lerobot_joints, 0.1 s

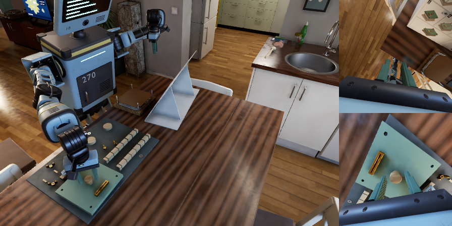R joints 110 29 -124 22 -60 88 25, 610 -477 66, 0 0 -100, -59 -81 0, 47. L joints 118 72 -71 126 118 -115 -93, 290 334 217, 1 -1 -100, 44 -90 1, 29. Torso joints 508. Base. Camera 1154 -691 780, -46 63 -63, 81 59 0
{"right_j1.pos": 110.4, "right_j2.pos": 29.3, "right_j3.pos": -124.0, "right_j4.pos": 21.6, "right_j5.pos": -60.0, "right_j6.pos": 88.4, "right_j7.pos": 25.3, "right_grip.pos": 43, "left_j1.pos": 118.3, "left_j2.pos": 72.1, "left_j3.pos": -70.6, "left_j4.pos": 125.7, "left_j5.pos": 117.7, "left_j6.pos": -114.7, "left_j7.pos": -92.9, "left_grip.pos": 26, "t1.pos": 507.6, "forward.pos": 0.0, "left.pos": 0.0, "turn_left.pos": 0.0}

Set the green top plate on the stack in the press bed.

{"right_j1.pos": 109.8, "right_j2.pos": 30.2, "right_j3.pos": -123.8, "right_j4.pos": 23.5, "right_j5.pos": -60.2, "right_j6.pos": 86.7, "right_j7.pos": 26.2, "right_grip.pos": 43, "left_j1.pos": 118.4, "left_j2.pos": 72.2, "left_j3.pos": -70.6, "left_j4.pos": 125.7, "left_j5.pos": 117.8, "left_j6.pos": -114.7, "left_j7.pos": -92.9, "left_grip.pos": 26, "t1.pos": 507.6, "forward.pos": 0.0, "left.pos": 0.2, "turn_left.pos": 0.0}
